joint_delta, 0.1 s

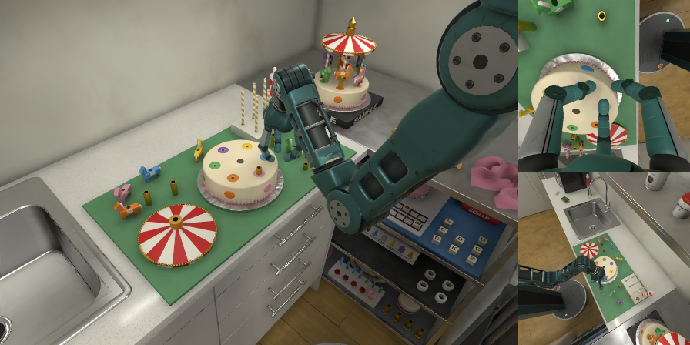R joints 14 14 116 -16 -93 -159, 463 -124 116, 1 1 -100, -76 65 0, 29, tips 0 -23 152, 20 11 153, -20 11 153. Torso joints 806. Base. Camera 30 408 654, 51 -55 -66, -71 -70 2

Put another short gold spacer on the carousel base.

R568505439469541547500t500500500i499500500m501500500
